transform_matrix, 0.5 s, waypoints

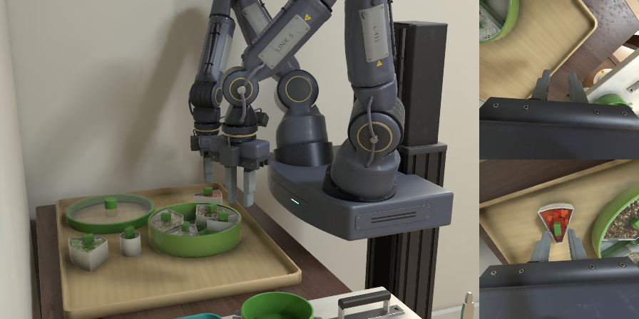R 303 -231 105, 0 0 -100, 21 98 0, 28. L 362 199 195, 0 0 -100, -57 82 0, 28. Base. Camera 728 1247 595, -32 -91 -28, -94 33 -1
right matrix: -0.978 0.206 -0.001 0.303 0.206 0.978 0.004 -0.231 0.002 0.004 -1.000 0.105; gripper: 0.028
left matrix: -0.820 -0.573 0.000 0.362 -0.573 0.820 -0.001 0.199 0.001 0.000 -1.000 0.195; gripper: 0.028
base: 0.000 0.000 0.000

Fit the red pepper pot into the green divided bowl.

right matrix: -0.979 0.206 -0.001 0.304 0.206 0.979 0.001 -0.234 0.001 0.000 -1.000 0.073
left matrix: -0.820 -0.573 0.000 0.362 -0.573 0.820 0.000 0.199 0.000 0.000 -1.000 0.195
